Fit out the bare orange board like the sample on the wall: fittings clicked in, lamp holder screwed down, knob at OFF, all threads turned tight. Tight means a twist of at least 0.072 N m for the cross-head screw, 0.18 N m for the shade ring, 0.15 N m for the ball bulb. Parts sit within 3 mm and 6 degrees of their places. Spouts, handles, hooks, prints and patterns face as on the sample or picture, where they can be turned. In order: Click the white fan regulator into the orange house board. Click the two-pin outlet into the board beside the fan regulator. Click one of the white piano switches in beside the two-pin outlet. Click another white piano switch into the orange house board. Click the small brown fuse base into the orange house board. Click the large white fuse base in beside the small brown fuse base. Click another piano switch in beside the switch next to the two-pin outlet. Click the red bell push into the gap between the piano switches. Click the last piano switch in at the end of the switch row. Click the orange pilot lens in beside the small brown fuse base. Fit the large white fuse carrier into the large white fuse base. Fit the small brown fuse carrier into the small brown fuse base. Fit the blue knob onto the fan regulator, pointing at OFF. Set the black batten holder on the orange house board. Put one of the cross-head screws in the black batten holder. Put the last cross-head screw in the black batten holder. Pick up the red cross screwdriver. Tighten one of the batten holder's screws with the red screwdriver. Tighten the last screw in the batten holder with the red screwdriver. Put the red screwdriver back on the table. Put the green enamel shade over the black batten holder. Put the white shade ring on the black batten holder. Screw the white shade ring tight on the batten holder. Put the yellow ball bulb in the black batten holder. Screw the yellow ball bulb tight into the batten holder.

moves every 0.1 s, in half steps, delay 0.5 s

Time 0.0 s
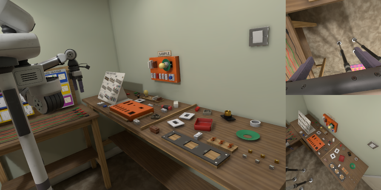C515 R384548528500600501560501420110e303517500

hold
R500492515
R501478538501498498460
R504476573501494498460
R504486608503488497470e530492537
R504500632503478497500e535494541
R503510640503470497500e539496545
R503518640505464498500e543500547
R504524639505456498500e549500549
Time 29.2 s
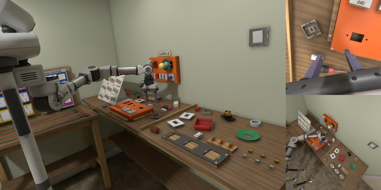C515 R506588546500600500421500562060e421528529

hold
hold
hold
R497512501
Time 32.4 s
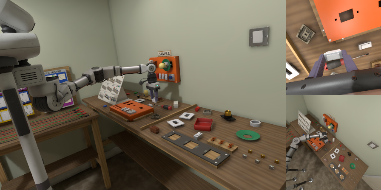C515 R499585553501600501454500589045e407525535

R374510546499586502500
R376512545499592502500
R384516542499596502500
R395522538499592502500
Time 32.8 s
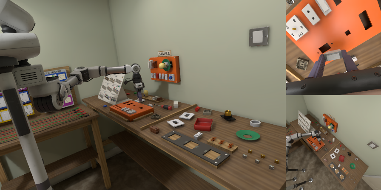C515 R472585562501600501489499599045e381524541

R428526526499568502500
R461526514500540500500
R487518505500518500500
R497510501
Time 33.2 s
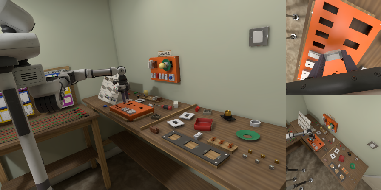C515 R449587571501600501543499590045e363526540

hold
hold
R500500500
hold
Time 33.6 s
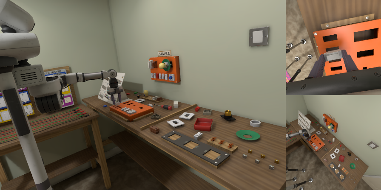C515 R433592576501600501581499559045e351530538

hold
R500502500
R500506500
R500510500
R500514500
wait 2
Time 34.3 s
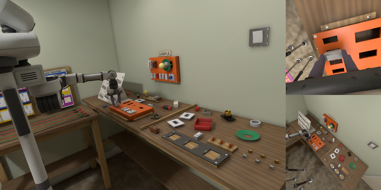C515 R432593576500600501582499557045e350531538

hold
R500508500
R500520500
R500532500
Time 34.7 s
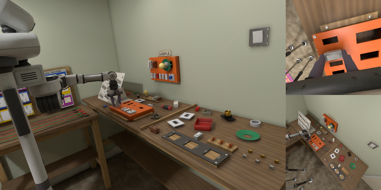C515 R432595577500600500582499557045e350532538

R500538500
R500542500
hold
hold
R501524498
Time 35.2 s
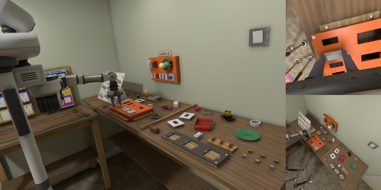C515 R432597577500600501582499557045e350533539

R500510500e500508500
R500504500e500506500
R500500500e502502501
R500498500e502498501
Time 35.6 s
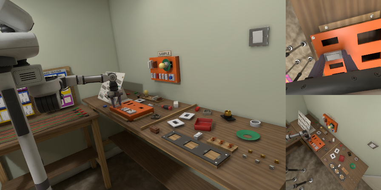C515 R432597577501600501582498557045e350533539

Re504498502
hold
hold
hold
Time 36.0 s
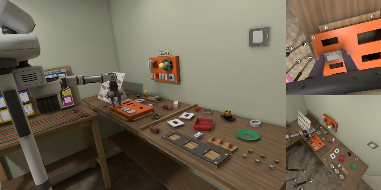C515 R432597577501600501582499557045e350533538

R501496498499500502510
hold
hold
hold
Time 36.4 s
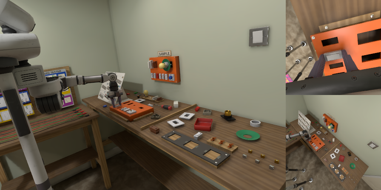C515 R432597577501600501582499557045e350533539

R499502502
hold
hold
hold
R506476492500504500500
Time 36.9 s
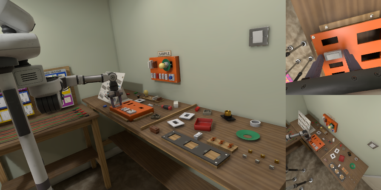C515 R432597576500600501582499557055e350533539

R515456476500510500517
R537456440500526500500
R559472403500542500500
R573484385500550500500
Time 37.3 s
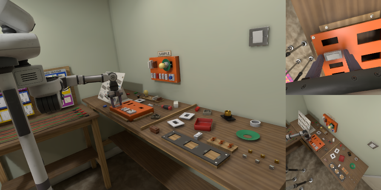C515 R432597577500600501582500557055e351533539

R574490382498550499500
R573496381498550499500
R572498383500550500500
R574498384500552500500
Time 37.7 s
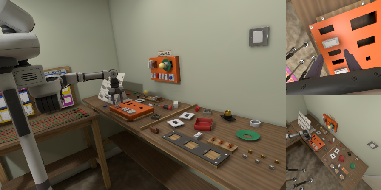C515 R440589565500600501591499541055e353529539

R574500382498552499500
R573500381498550499500
R572502383500550500500
R572502383500550500500
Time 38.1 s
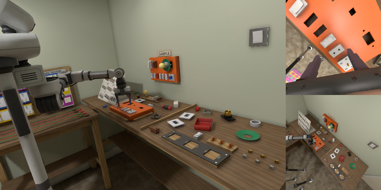C515 R453588543500600501599500510072e361527540

R574504384500550500500
R574504384498550499500
R572508383498550499500
R569512388500550500500
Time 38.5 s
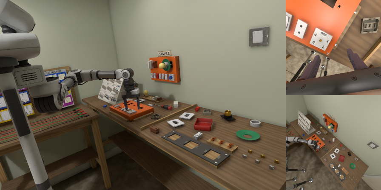C515 R469588518501600501596500473072e379527541

R563518399500544500500
R546522428500532500500
R526522459501518498500
R511516485499508497500
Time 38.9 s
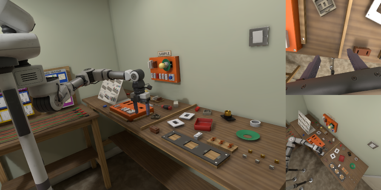C515 R485589493500600500580500439072e403528537

R502510494
hold
hold
R499500502
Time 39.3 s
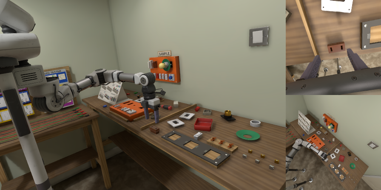C515 R497593475500600501559501420072e423530528

hold
R499502502
R502512501
R502526501e502520501
R502540501
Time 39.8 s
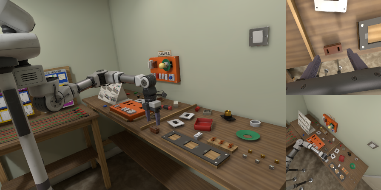C515 R497595473501600500558500418072e425532527

R502544501
R502534501
R498522499
R498512499
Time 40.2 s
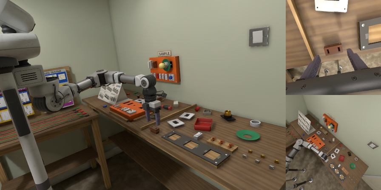C515 R498596473501600500558500418072e425533527

R500504500
hold
R500500500500500500473
R500500500
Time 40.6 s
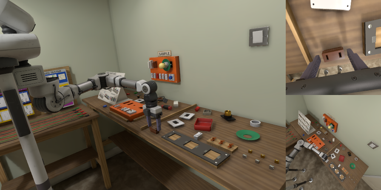C515 R498604474501600500558500419072e426537527

hold
hold
hold
hold
hold
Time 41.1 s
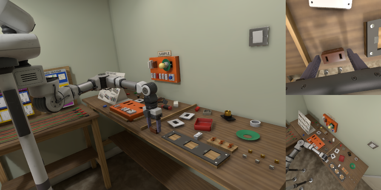C515 R498605474501600500558500419072e426538527

hold
R499470502
R499438508
R489412537500498500500
R475410570500496500500
R462432604500490500500
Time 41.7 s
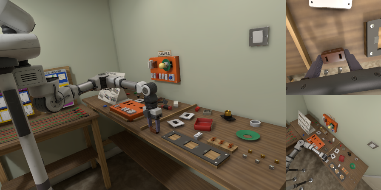C515 R498605474501600500558500419057e426538527

R456462623499484502500
R452484632499478502500
R454494635502472501500
R454498635502464501500
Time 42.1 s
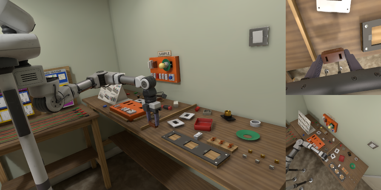C515 R497594477501600500558500419057e423532529

R452502634502458501500
R452504634500450500500
R454504635500444500500
R453504636500438500500
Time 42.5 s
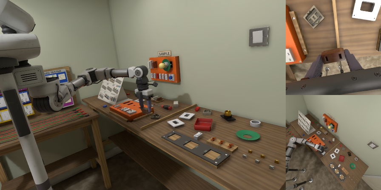C515 R488584501501600500567499426057e405527537

R452506634502432501500
R452508634502424501500
R454510635502418501500
R455514631502414501500
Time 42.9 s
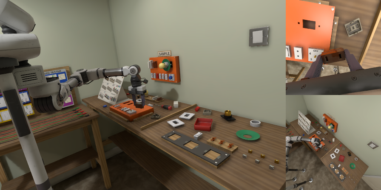C515 R477584529501600500586500449057e388528541

R458520619503416499500
R471526583503438499500
R485528546502464501500
R497520516500484500500
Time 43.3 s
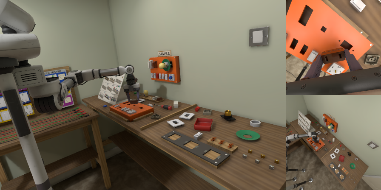C515 R467585558500600500600500497057e378528542

R500512504
R500504500
hold
hold
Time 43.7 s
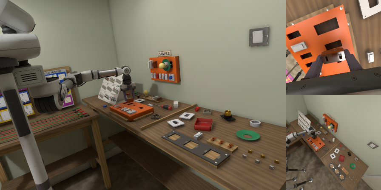C515 R458589582500600501586499551057e377531542

R501500498
R501504498
R501510498
R501512498
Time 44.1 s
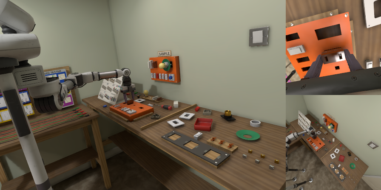C515 R457593584500600501582499557057e377532542

R500508500
hold
R500500500
hold
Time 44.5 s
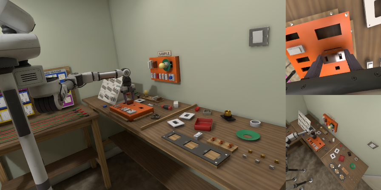C515 R457593584500600501582499557057e377532542

R500502500
R500510500
R500520500
R501532498
R501542498
R500544500
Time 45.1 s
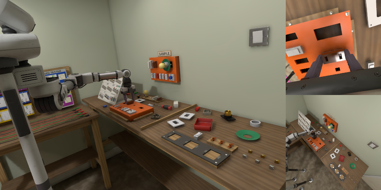C515 R457595584500600501582499557057e377533542

R500546500
hold
hold
R500528500
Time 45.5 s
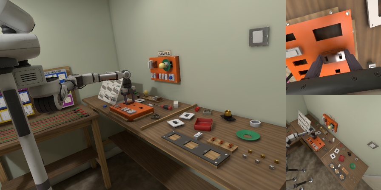C515 R457597584501600501582499557057e378535542

R500512500
R501504498
R501500498
R501498498
R500496500
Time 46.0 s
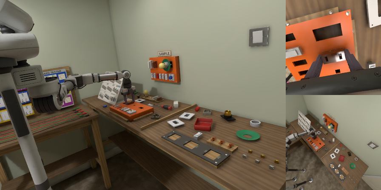C515 R457597584501600502582498557057e378535542

hold
hold
hold
R501496498499500502510
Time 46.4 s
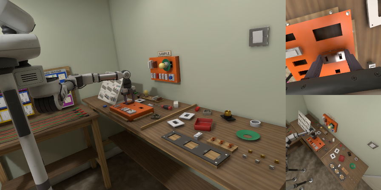C515 R457597584501600501582499557057e377534542

R501496498499500502509
hold
hold
R498500499
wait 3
R500480500
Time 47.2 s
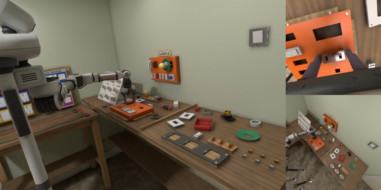C515 R458596584501600501582499557066e377534542

R500456500
R500430500
R500420500
R500438500
R500466500
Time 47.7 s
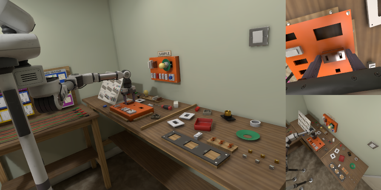C515 R458596584500600501582499557066e377534542

R499488502
R499496502
R500500500
hold
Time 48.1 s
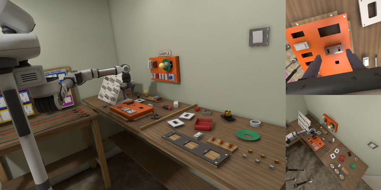C515 R457583584500600501582499557066e378527541

hold
B504497503
B512491510
B521483517
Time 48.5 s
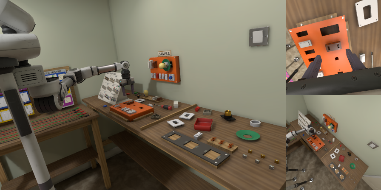C515 R457579584500600501582499557066e378525541

B529477523
B536472528
B542467534
B546464537
B549462540
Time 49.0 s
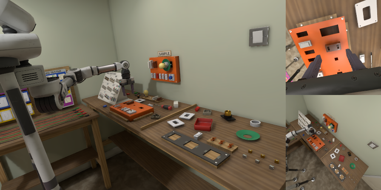C515 R458578586500600501581499558066e380525542

B551461541
B551461541
B550462540
B547464538
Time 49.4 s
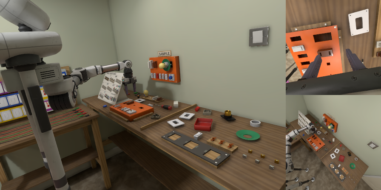C515 R462579595500600501577499564066e387525545

B542467534
B536472529
B529477524
B522483518
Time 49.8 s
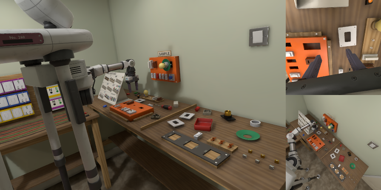C515 R467579610500600501569499573066e398525551

B513490511
B505496504
hold
hold
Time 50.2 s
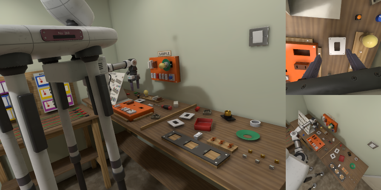C515 R470579624500600501560499580066e408525559

hold
hold
hold
R501496498
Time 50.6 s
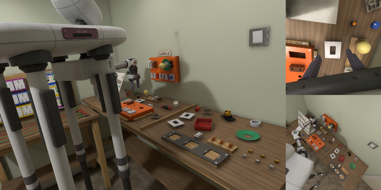C515 R470579628500600501558500582066e410525561

R502480486500496500500
R507464468502492501482
R517464434501486503500
R532478399501482503500
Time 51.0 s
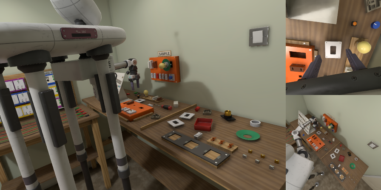C515 R470579628500600501558499582066e410525561

R545496384501486503500
R555504382500494504500
R564510386500504504500
R570512391501514503500
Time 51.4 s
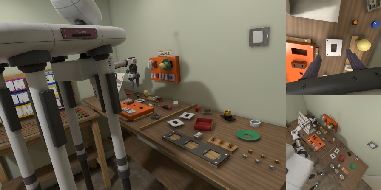C515 R471575625499600502555499583066e408523559

R579514397501524503500
R587514402500532504500
R596516413503540503500
R603516422503548503500
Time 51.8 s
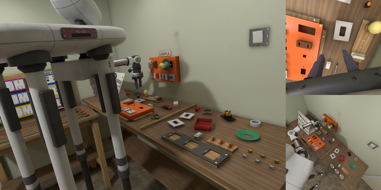C515 R479573603497600503548499588048e403517556

R609518433503558503500
R616520447502566501500
R623526467502576501500
R624532485504582502500
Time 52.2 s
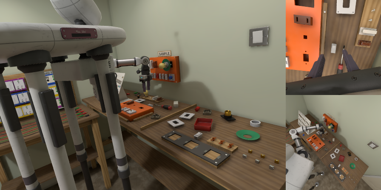C515 R496576581494600505561499579048e411515558

R612544502504580500500
R592554513504572500500
R556550515503550499500
R526538511501526498500
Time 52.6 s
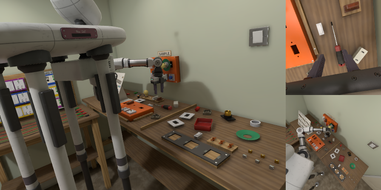C515 R519580567495599510588500548048e432517563

R506522507
R498510504501502498500
hold
hold
